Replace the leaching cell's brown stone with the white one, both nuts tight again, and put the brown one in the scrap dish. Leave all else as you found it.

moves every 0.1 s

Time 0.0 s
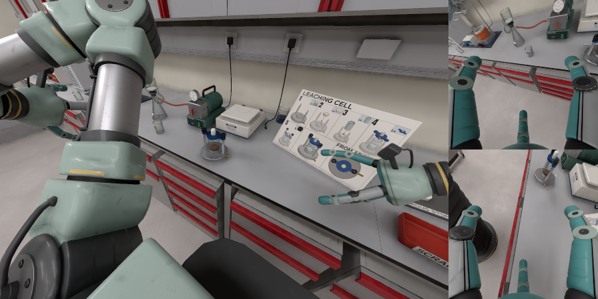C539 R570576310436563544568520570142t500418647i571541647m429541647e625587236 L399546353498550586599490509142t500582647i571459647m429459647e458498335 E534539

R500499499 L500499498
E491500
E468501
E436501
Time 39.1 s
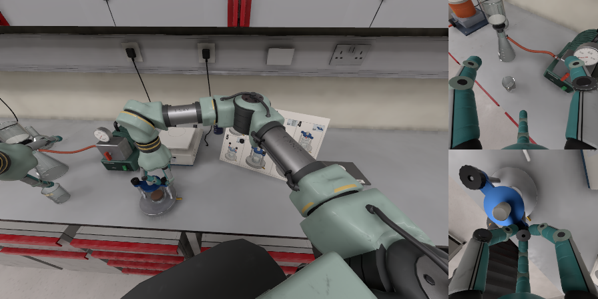C540 R450603334500600500588500548020t500482645i516510645m485509645e520544340 L360577332451558566552459575142t500582647i571459647m429459647e360550229 E476540

R501498499500420500500i488490493
R501498499500419500500
R501498499500427500500t500507497i491492495m510494495
R501497499500469500500t500503499i497498499m503498499
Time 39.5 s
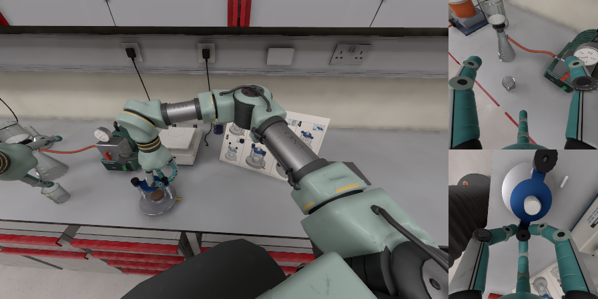C540 R450603334500600501521499598020t500482645i516510645m485509646e520539339 L360577332451558566552459575142t500582647i571459647m429459647e360550229 E476540

R501496499500517501500t500499500i500501500m499500500
R501495499500556501500t500498500i502501500m498501500e498510501
R501495499500573501500t500496500i503502500m498501500e499515502
R502496499499579500500t500496500i503502500m498501499e499517502
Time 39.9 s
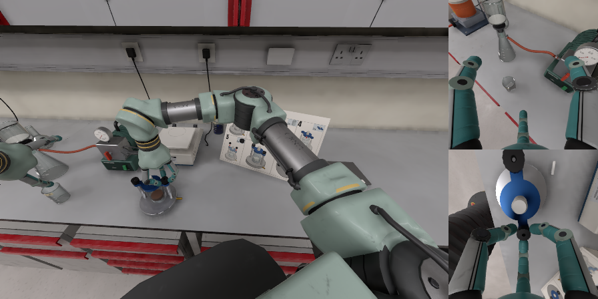C540 R449602334500600500568500573027t500479646i518511646m482511646e520540339 L360577332451558566552459575142t500582647i571459647m429459647e360550229 E476540

R502497499499580500500e499518502
R502498499500580500500t500498500m497501500
R502499499500580500500t500498501i502501501m497501501
R502500499500580500500m497501501
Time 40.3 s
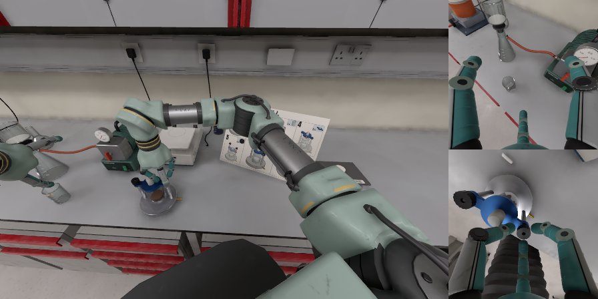C540 R450602334500600500600500493032t500476646i520513646m480512646e520546340 L360577332451558566552459575142t500582647i571459647m429459647e360550229 E476540

R501501499500580500500t500498501i502501501
R501502499500580500500t500499500e496521499 Le500502502
R501502499500580500500t500504500i497497500m503498500
R502502499500580500500t500505500i496497500m504498500
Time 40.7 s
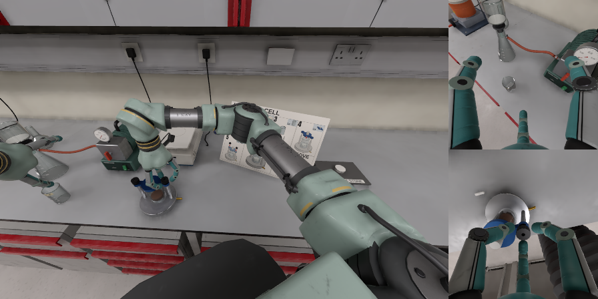C540 R449602334500600500557500418031t500476647i520512647m480512646e519551340 L360577332451558566552459575142t500582647i571459647m429459647e360550229 E476540

R502500500500576500500t500505500i496497500m504498500e495522498
R502500499500555500500t500502500i499499500m502499500
R501499499500527500500t500504499i495497498m505497498
R501499499501487500500t500509496i489494495m510494495
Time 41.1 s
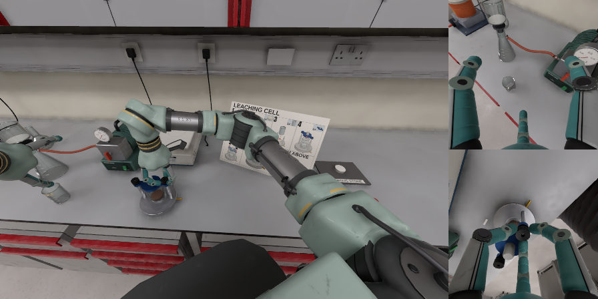C540 R449603334500600500504500400022t500480646i517510646m484509646e519557340 L360577332451558566552459575142t500582647i571459647m429459647e360550229 E476540

R501499499501455500500t500513494i484491491m515491492
R502498499500433500500
R502498499500424500500i486491492
R501498499500421500500e501483500
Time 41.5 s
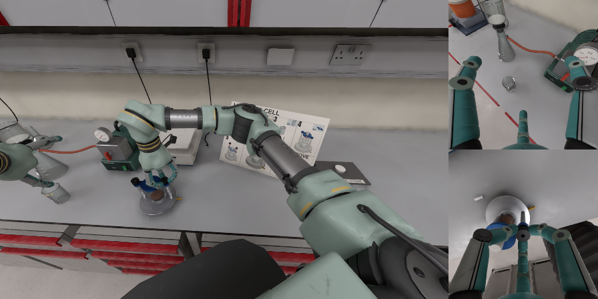C540 R450603334500600500568500426019t500482646i515510645m485508645e519552340 L360577332451558566552459575142t500582647i571459647m429459647e360550229 E476540

R501498499500420500500i487490493m514494493
R501498499500420500500
R501498499500420500500
R501498499500420500500
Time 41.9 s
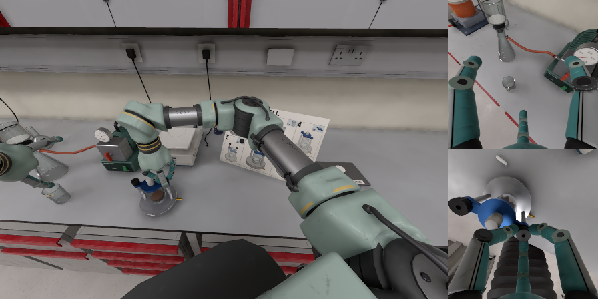C540 R449604334500600500600500506019t500482646i516509646m485509645e520547340 L360577332451558566552459575142t500582647i571459647m429459647e360550229 E476540

R501498499500420500500e499487498
R501498499500420500500
R501498499500420500500
R501498499500420500500i486489491m513492493
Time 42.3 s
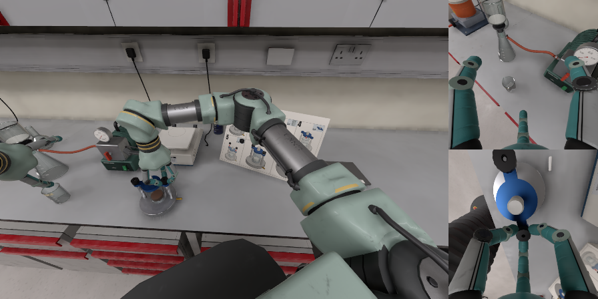C540 R449603334500600501558499582019t500482645i515510646m485509645e520541339 L360577332451558566552459575142t500582647i571459647m429459647e360550229 E476540

R501498499499428500500t500508497i489492494m510494495
R501497499499469500500t500503499i496497498m504498498
R501496499500517500500t500499500i501500500m500501500e499505500
R501495498500555500500t500498500i502501500m499501500
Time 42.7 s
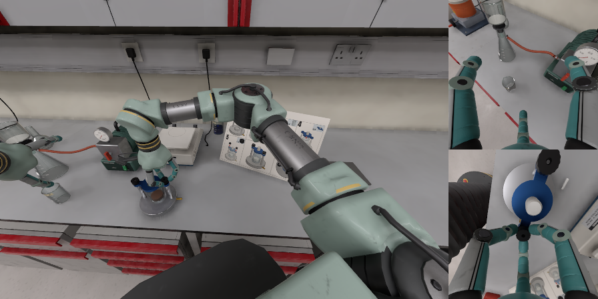C540 R449603334500600500533500594023t500481646i517510646m484511646e520538339 L360577332451558566552459575142t500582647i571459647m429459647e360550229 E476540

R502495499500573501500t500497500i503501500m498501500
R502496499500579501500t500496500i503502500m497500500
R502497499500580500500i503502500m497501499
R502498499500580500500m498501500e496516501
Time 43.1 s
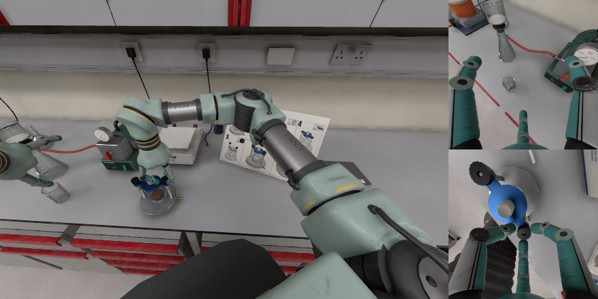C540 R449601334500600500593500537030t500477646i520512646m481512645e520542340 L360576332451558566552459575142t500582647i571459647m429459647e360550229 E476540

R502499499500580500500t500498500i502501500m498501500
R502500499500580500500t500498500i502501500m498501501
R502501500500580500500m498501501e498521501
R502501500500580500500m498501501 Le500504502
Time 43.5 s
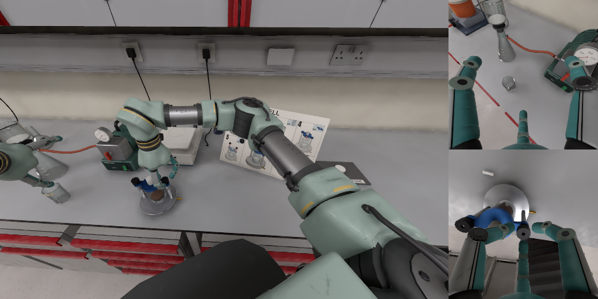C540 R450602334500600500587500451034t500475646i522513646m479513646e520548340 L360577332451558566552459575142t500582647i571459647m429459647e360550229 E476540

R501502499500580500500t500503501i497498501m502498501
R501502499500580500500m504497500
R501501499500576500500t500504500i496497500
R501499499500556500500t500501499i499499499m502499499
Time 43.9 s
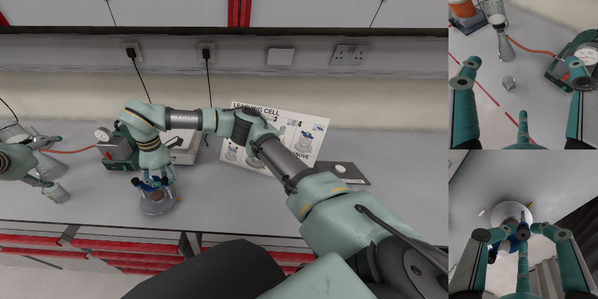C540 R449603334500600500518500402027t500478647i519511647m482510647e519555340 L360577332451558566552459575142t500582647i571459647m429459647e360551229 E476540

R502500499t500505498i494496497m506497497
Rt500503500i497498500m502499500
Rt500503499i495497498m504498498
Rt500507497i490495496m509495496
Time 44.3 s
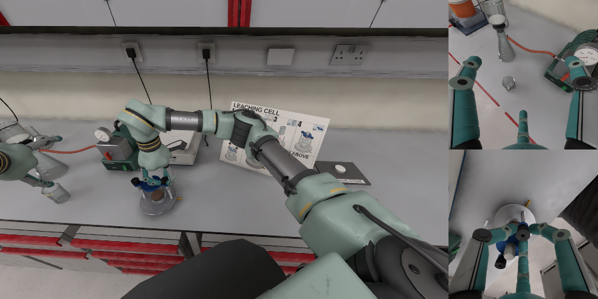C540 R450603334500600500501500400022t500480646i516509646m484509646e519556340 L360577332451558566552459575142t500582647i571459647m429459647e360551230 E476540

Rt500512494i485491492m515491492
R501499499500487500500
R501498499500463500500i487492493
R502498499501441500500m513493493e499488500
